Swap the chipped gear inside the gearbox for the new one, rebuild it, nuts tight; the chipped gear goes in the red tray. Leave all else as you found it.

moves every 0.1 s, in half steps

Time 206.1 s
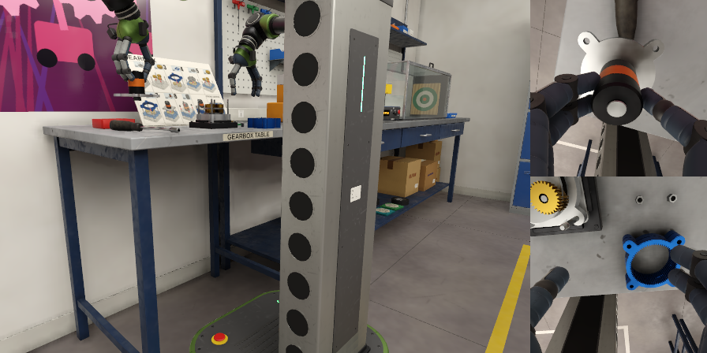C512 R480487553501600500568499573090t500446645i512553646m488553647e553430506 L411480489500600500548500588033t500525645i512476646m488475646e477430431

R360498485
R377498486
R400498488
R438500492
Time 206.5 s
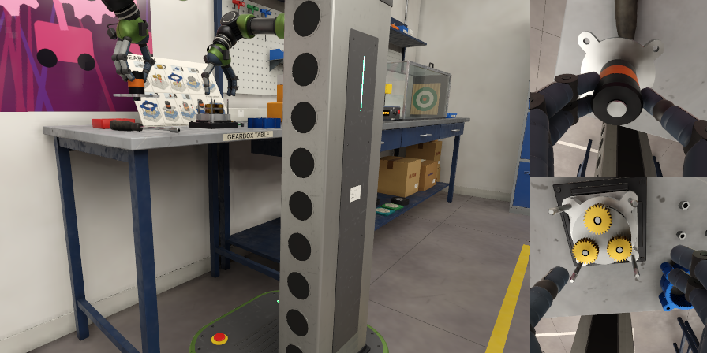C512 R459487551501600500568499573090t500446645i512553646m488553647e543431516 L411480489500600500548500588033t500525645i512476646m488475646e477430431

R468500495
hold
hold
R503498500
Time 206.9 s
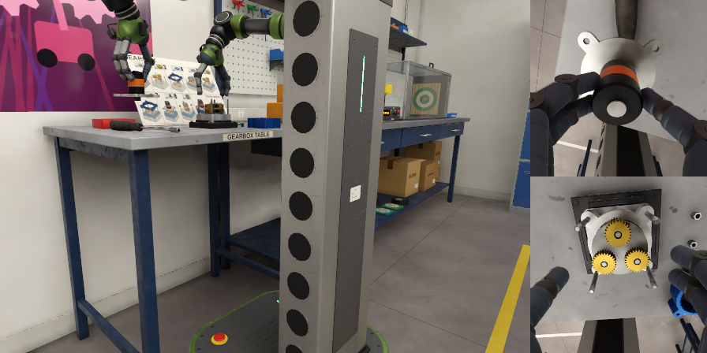C512 R455487550500600500568500573090t500446645i512553646m488553647e540431518 L411480489500600500548500588033t500525645i512476646m488475646e478430431

hold
hold
Rt500505500i500495500m500496500
Ri500494500m500495500
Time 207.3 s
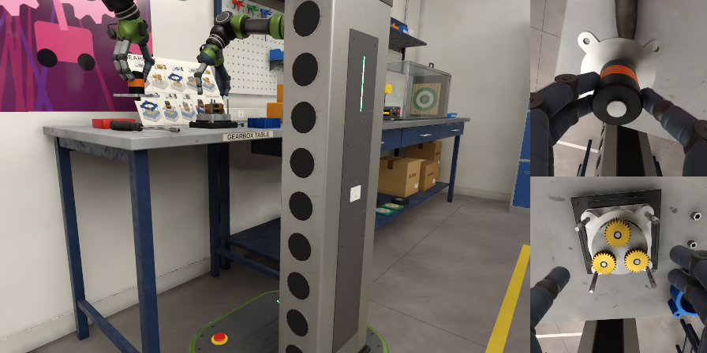C512 R455487551500600500568500573086t500448645i512551646m488551647e540431518 L411480489500600500548500588033t500525645i512476646m488475646e477430431

Rt500505500i500494500m500495500
Rt500505500i500494500m500495500
Rt500505500i500495500m500495500
Rt500502500i500499500m500499500
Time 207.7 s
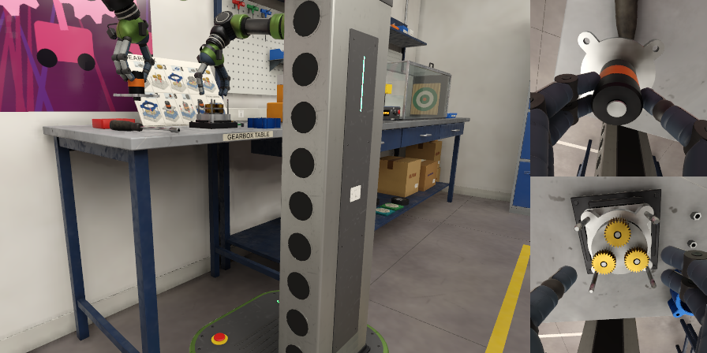C512 R455487550500600500568500573074t500454645i512544646m488545647e540431518 L411480489500600500548500588033t500525645i512476646m488475646e477430431

Rt500508500i500494500m500494500
Rt500502500i500499500m500498500
R501500498t500506500i500495500m500495500
R501506498500488500500t500498500i500501500m500500501
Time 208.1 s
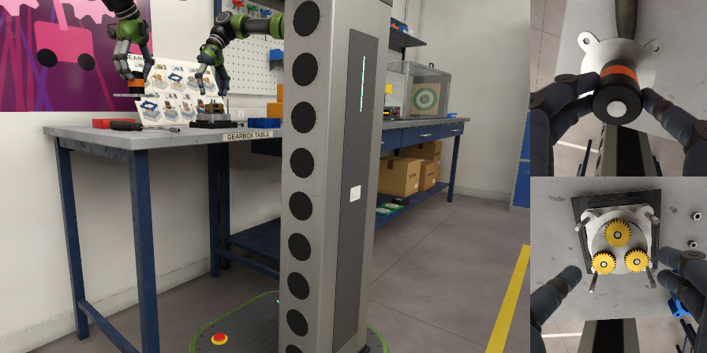C512 R455487550500600500568500573066t500458645i512541646m488542647e540431518 L411480489500600500548500588033t500525645i512476646m488475646e477430431

R501514498500476500500m500501500
R503526500500472500500m500501500
R503540500500478500500t500499500
R503550500
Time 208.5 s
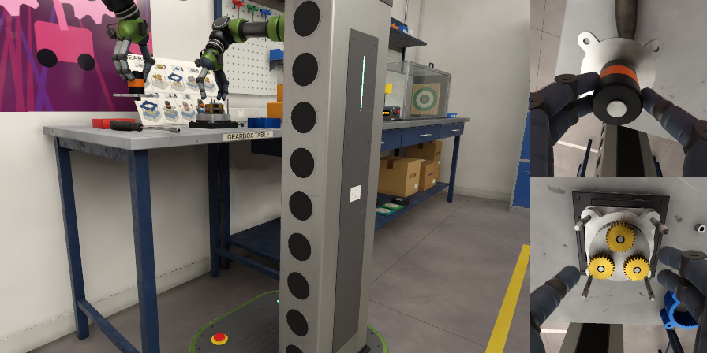C512 R455491551500600500557500582069t500456645i512543646m488543647e538431519 L411480489500600500548500588033t500525645i512476646m488475646e477430431

R504552498
R503546500
R504538498
R501524498
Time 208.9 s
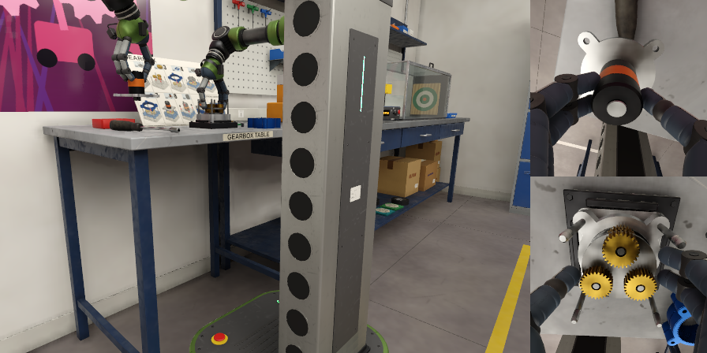C512 R455499550500600500557500582069t500456645i512543646m488543647e537431520 L411480489500600500548500588033t500525645i512476646m488475646e477430431

hold
hold
hold
Rt500504500i500495500m500496500
Rt500505500m500495500
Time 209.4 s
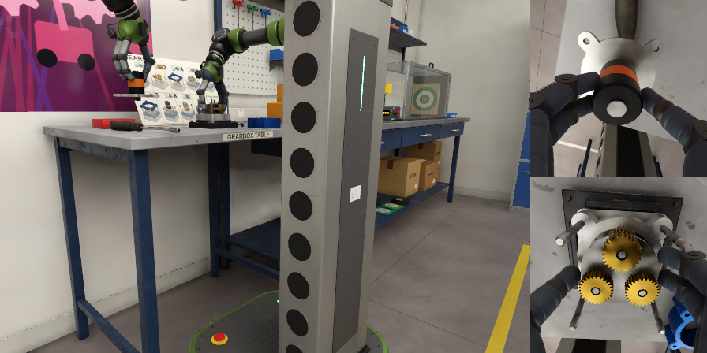C512 R455500550500600500557500582066t500458645i512541646m488541647e537431520 L411480489500600500548500588033t500525645i512476646m488475646e477430431

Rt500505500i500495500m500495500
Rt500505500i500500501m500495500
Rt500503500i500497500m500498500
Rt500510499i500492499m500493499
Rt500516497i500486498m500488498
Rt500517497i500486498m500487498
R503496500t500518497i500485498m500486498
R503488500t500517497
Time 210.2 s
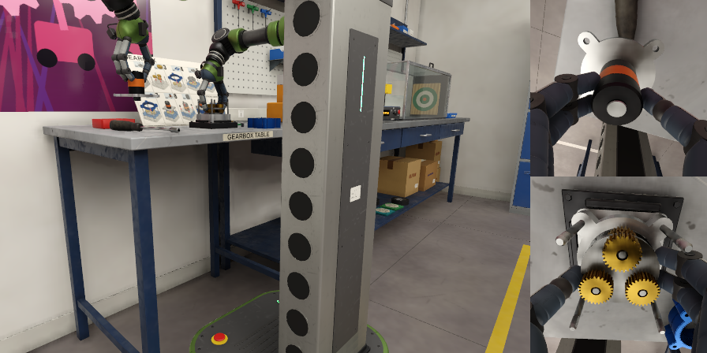C512 R455500550500600500556500583060t500462645i512539646m488539647e537431520 L411480489500600500548500588033t500525645i512476646m488475646e477430431

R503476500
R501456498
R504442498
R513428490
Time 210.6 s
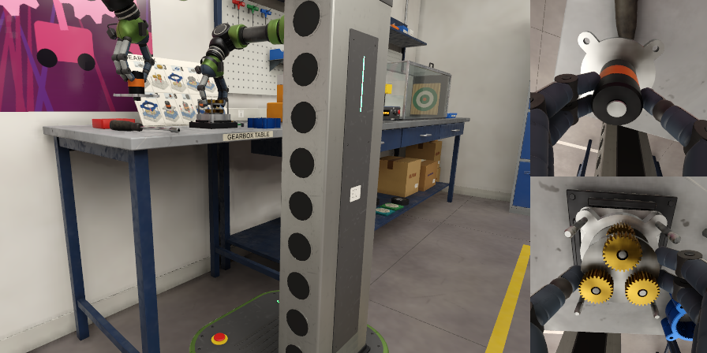C512 R455495550500600500557500582060t500462645i512539646m488539647e538431519 L411480489500600500548500588033t500525645i512476646m488475646e478430431

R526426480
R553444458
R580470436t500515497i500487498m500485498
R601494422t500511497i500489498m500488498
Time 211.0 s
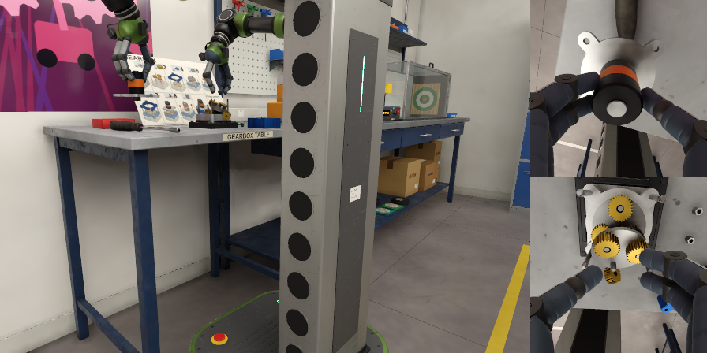C512 R461485545500600500557500582029t500478642i512525645m488525645e546431515 L411480489500600500548500588033t500525645i512476646m488475646e478430431

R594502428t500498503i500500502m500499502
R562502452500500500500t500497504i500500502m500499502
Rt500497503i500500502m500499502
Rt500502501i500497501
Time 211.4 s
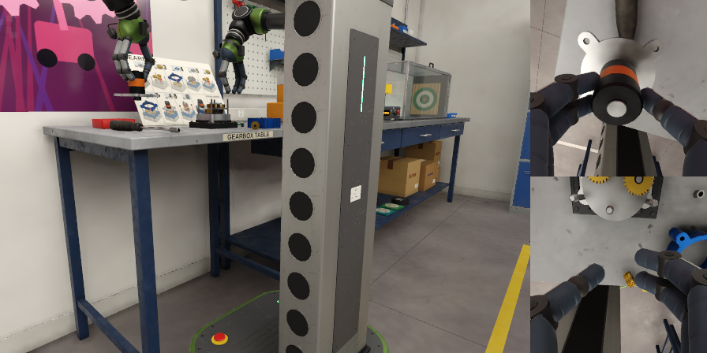C512 R473485536500600500557500582026t500479645i512522646m488521646e558429508 L411480489500600500548500588033t500525645i512476646m488475646e477430431

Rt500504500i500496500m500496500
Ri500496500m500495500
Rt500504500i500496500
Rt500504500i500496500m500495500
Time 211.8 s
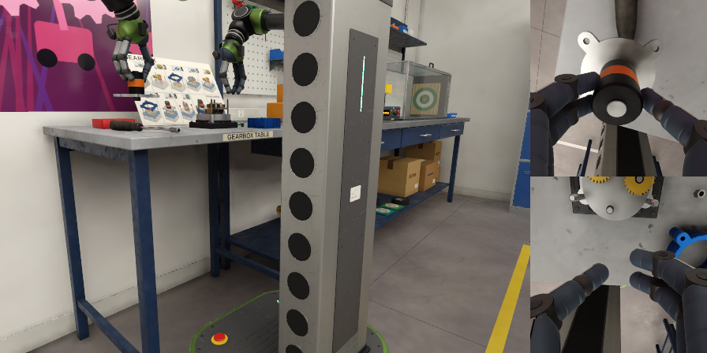C512 R473486536500600500557500582017t500483645i512518646m488516646e558429508 L411480489500600500548500588033t500525645i512476646m488475646e477430431

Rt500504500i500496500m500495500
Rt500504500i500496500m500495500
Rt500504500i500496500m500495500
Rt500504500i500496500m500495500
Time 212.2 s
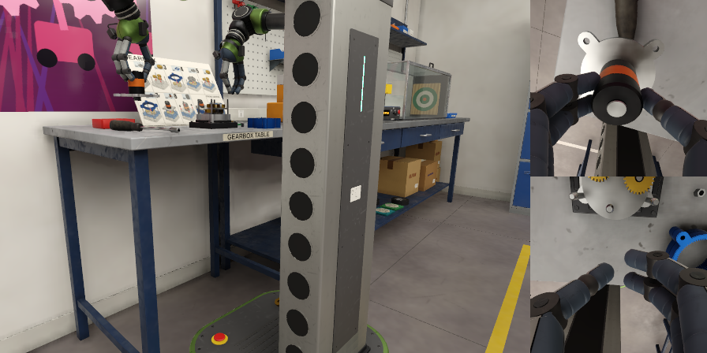C512 R473486536500600500557500582007t500488645i512513646m488511647e558429508 L411480489500600500548500588033t500525645i512476646m488475646e477430431

Rt500504500i500496500m500495500
Rt500504500i500496500m500495500
Rt500499500i500501500m500502500
R492498507500502500500t500488500i500510500m500513500
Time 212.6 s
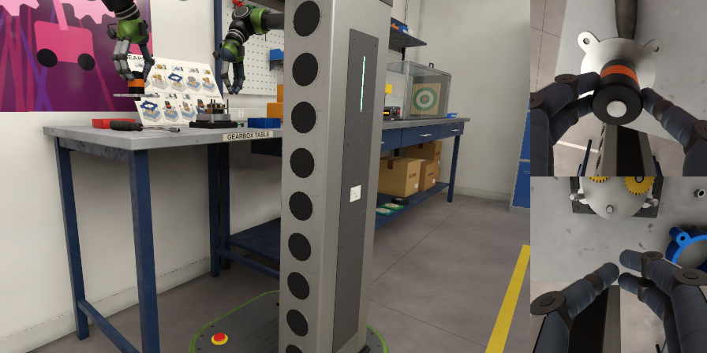C512 R473486536500600500557500582000t500492645i512510646m488506647e558429508 L411480489500600500548500588033t500525645i512476646m488475646e477430431

R475498519500504500500t500479500i500519500m500522500
R456500534500506500500t500474500i500525500m500527500
R439500546500508500500t500473500i500527500m500528500
R435500548500508500500t500481500m500520500
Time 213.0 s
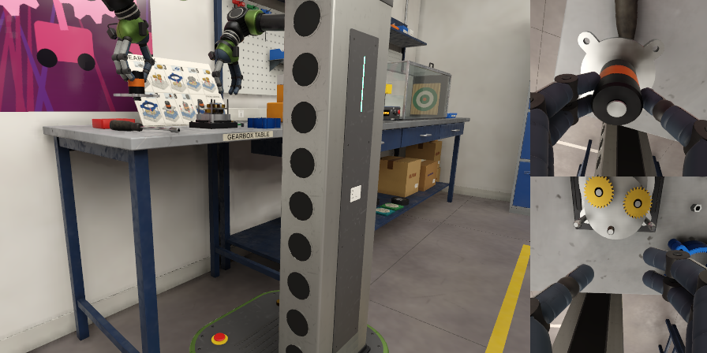C512 R467486540500600500559500581052t500465645i512534647m488533647e552430511 L411480489500600500548500588033t500525645i512476646m488475646e477430431

R440498545500508500500
R458498531
R478498518
hold
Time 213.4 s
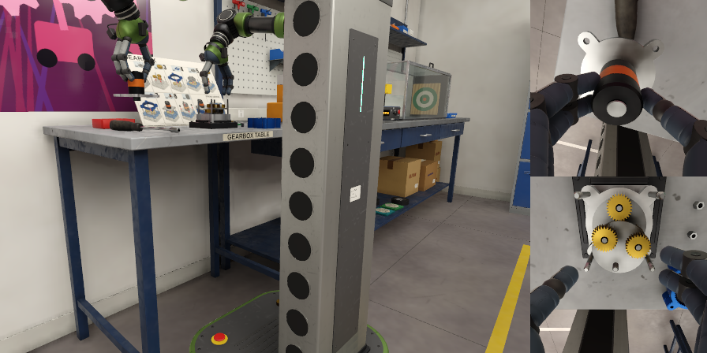C512 R459486547500600500562500579073t500454645i512544646m488544647e544431516 L411480489500600500548500588033t500525645i512476646m488475646e477430431

hold
hold
hold
hold
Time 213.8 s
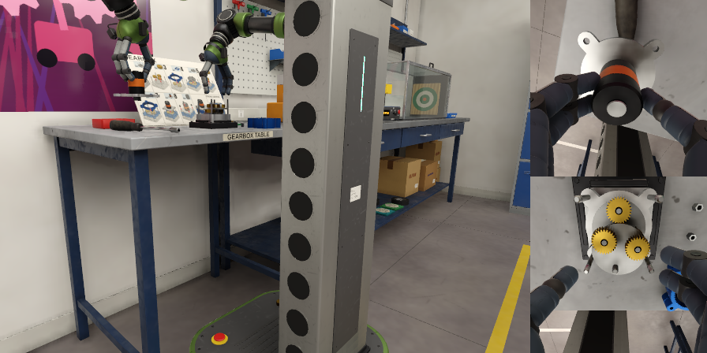C512 R459486547500600500562500579073t500454645i512545646m488544647e543431516 L411480489500600500548500588033t500525645i512476646m488475646e477430431

R501500498500514500500
R502500497500528500500
R502500497500546500500
R505502496502558501500
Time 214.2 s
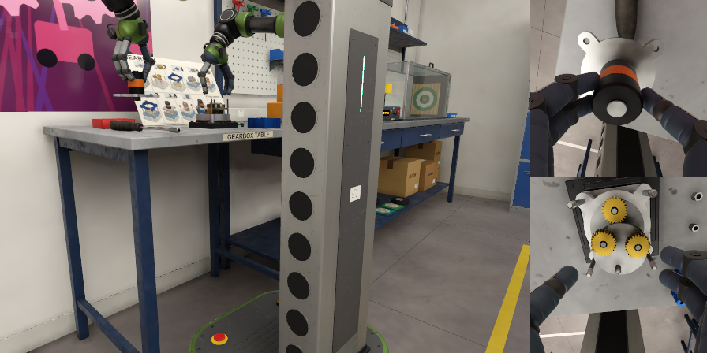C512 R459486547501600500574500568073t500454645i512545646m488544647e545431515 L411480489500600500548500588033t500525645i512476646m488475646e477430431

R504502498502568501500
R504504498502574501500
R501502498502576501500
R502504497502576501500
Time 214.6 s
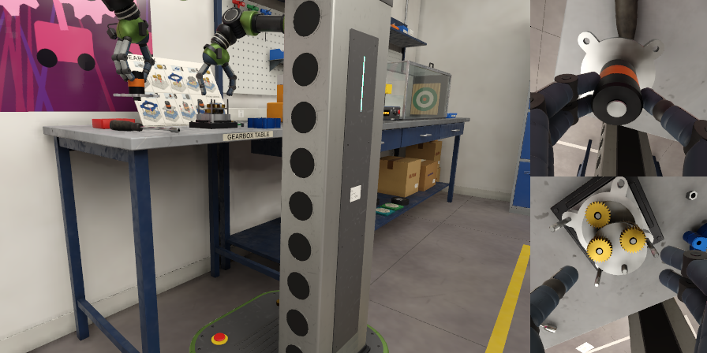C512 R459487547501600500595499533073t500454645i512545646m488544647e551430512 L411480489500600500548500588033t500525645i512476646m488475646e477430431

R502502497500574503500
R502504497500572503500
R502502497500562503500
R502502497502550501500
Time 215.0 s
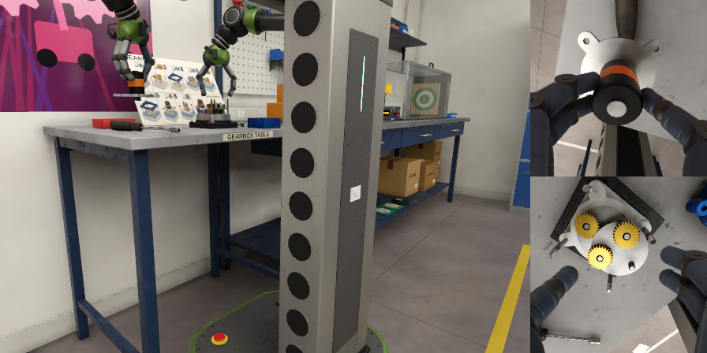C512 R459487546500600500600500494073t500454645i512545646m488544647e555430511 L411480489500600500548500588033t500525645i512476646m488475646e477430431

R501500498500532500500
R501500498
hold
hold
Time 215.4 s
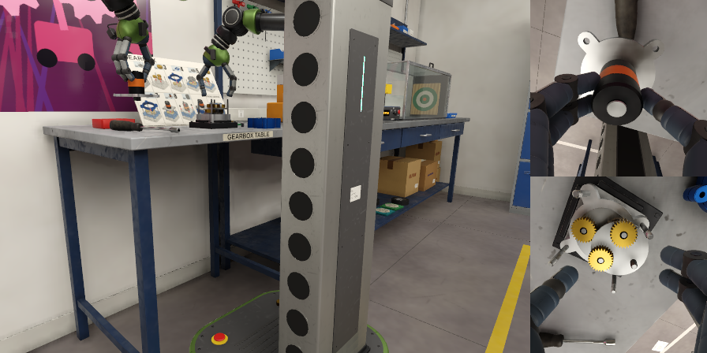C512 R459488546500600500599500484073t500454645i512545646m488544647e556430511 L411480489500600500548500588033t500525645i512476646m488475646e477430431

hold
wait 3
R503518500
R502538501
R503554500
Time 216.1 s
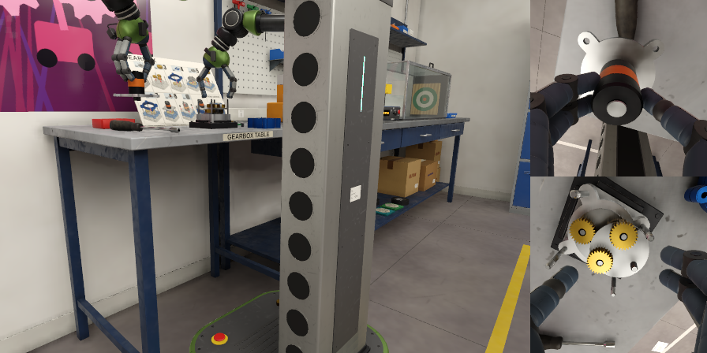C512 R459490546500600500599500484073t500454645i512545646m488544647e556430511 L411480489500600500548500588033t500525645i512476646m488475646e477430431

R503556500
R503550500
R501540498
R501524498
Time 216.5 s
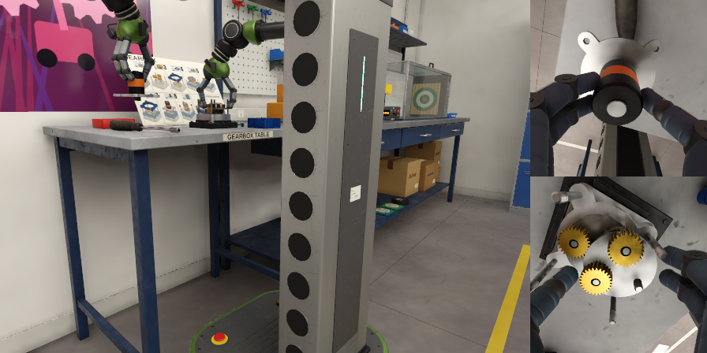C512 R459499547500600500599500484073t500454645i512545646m488545647e555430511 L411480489500600500548500588033t500525645i512476646m488475646e477430431

hold
hold
hold
Rt500504500i500496500m500496500
Rt500505500i500495500m500495500
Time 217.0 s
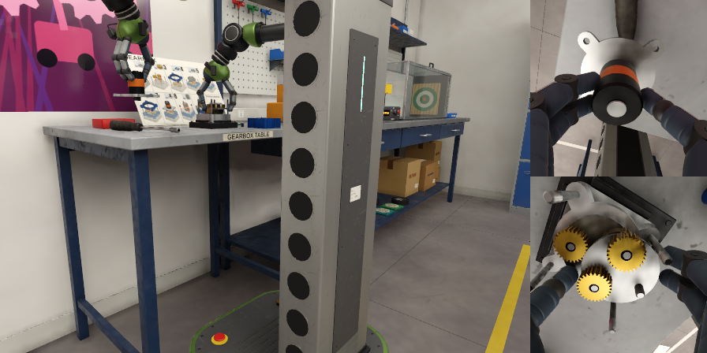C512 R459500547500600500599500484072t500455645i512544646m488544647e555430511 L411480489500600500548500588033t500525645i512476646m488475646e477430431

Rt500505500i500495500
Rt500505500i500495500m500495500
Rt500505500i500499500m500495500
Rt500501500m500500499
Rt500506499i500495499m500496499
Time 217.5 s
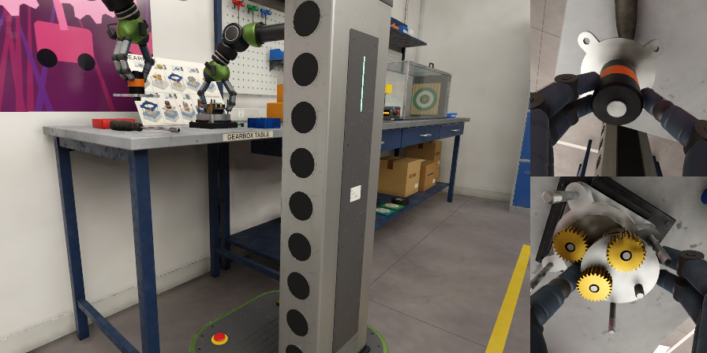C512 R459500547500600500599500484063t500460645i512541646m488540647e555430511 L411480489500600500548500588033t500525645i512476646m488475646e477430431

Rt500512498i500490499m500491499
Rt500517497i500486499m500486499
R503492500
R502484501t500517497i500485498m500486498
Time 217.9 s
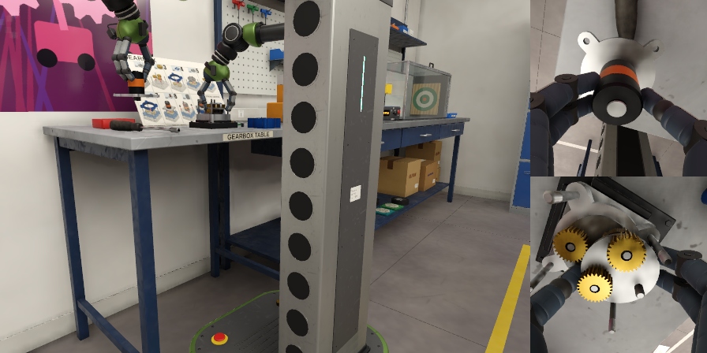C512 R459500547500600500599500484060t500462645i512539647m488539647e555430511 L411480489500600500548500588033t500525645i512476646m488475646e477430431

R500474500m500486498
R499464502
R500452500
R500442500
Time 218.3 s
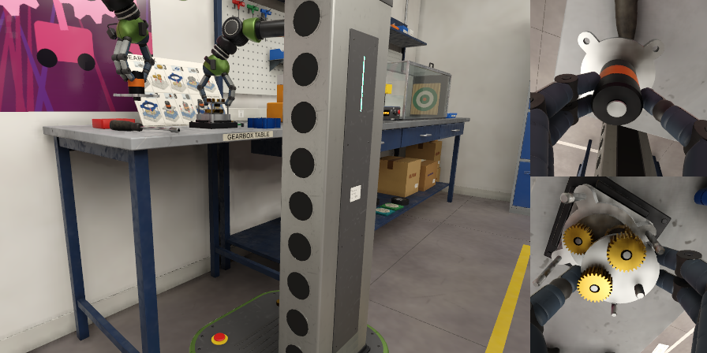C512 R459494547500600500599500484060t500462645i512539647m488539647e556430511 L411480489500600500548500588033t500525645i512476646m488475646e477430431

R500444500500494500500
R500452500500484500500
R499468502500466500500
R498482503500452500500
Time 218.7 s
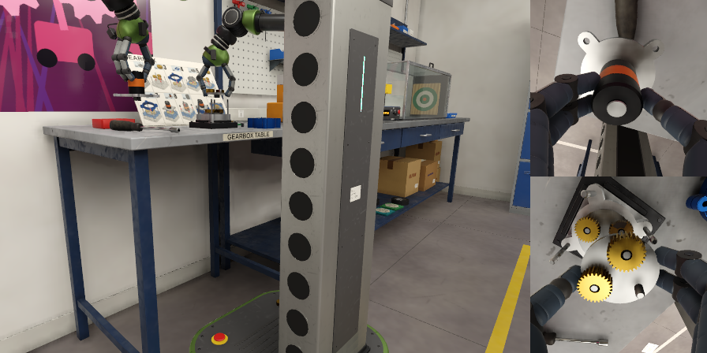C512 R458487547500600500600500495060t500462645i512539647m488539647e555430511 L411480489500600500548500588033t500525645i512476646m488475646e477430431

R495490504500440500500 Lt500474491m500525489
R494494505500434500500
R492496507499432502500
R491496508499430502500
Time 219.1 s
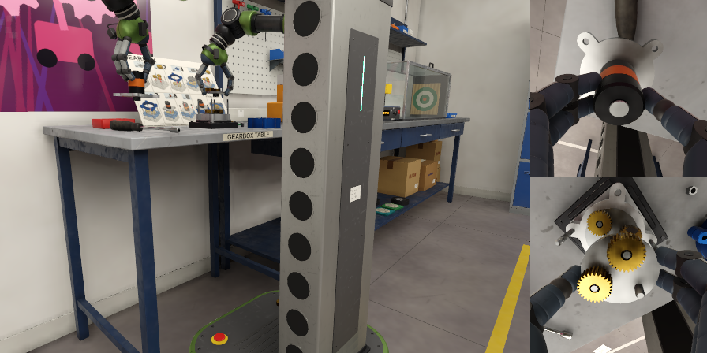C512 R457487548500600500595500531060t500462645i512539647m488539647e551430512 L411480489500600500548500588033t500527645i512477645m488476645e477430431

R493496509499430502500
R492496507500430500500
R494496508500432500500 Lt500472489i500522491m500523491
R494496505500434500500
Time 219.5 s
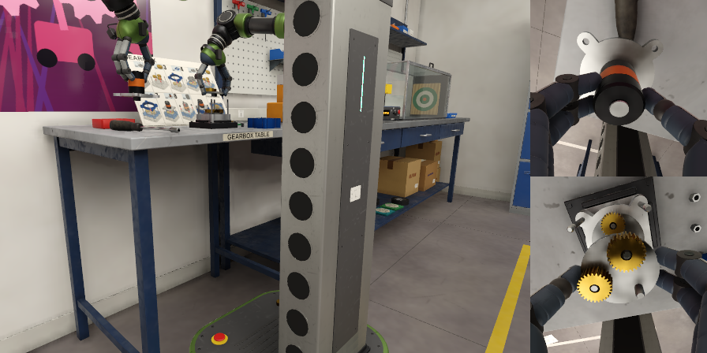C512 R456487550500600500576500565060t500462645i512539647m488539647e544431516 L411480489500600500548500588033t500527645i512477645m488476645e477430431

R495496506500442500500
R496496505500454500500
R499498502500470500500
R500496500
